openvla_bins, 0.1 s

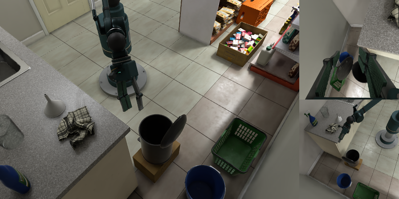R -79 28 1028, 22 94 28, -81 2 59, 73. Camera 1837, -3 -61 -79

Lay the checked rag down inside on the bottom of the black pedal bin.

110 128 122 121 119 134 114
